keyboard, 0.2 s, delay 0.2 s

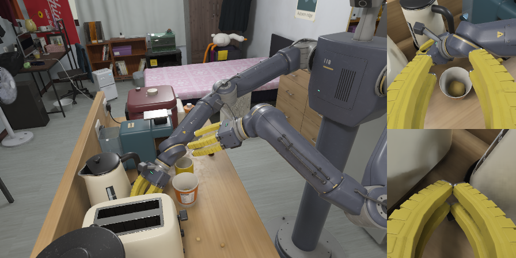R -235 663 587, -56 60 -57, -71 0 70, 0. L -15 446 646, -84 47 28, 31 -2 95, 47. Camera 723, -2 52 86, 100 5 0

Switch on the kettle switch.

R> d6 r11 w5 L> x1
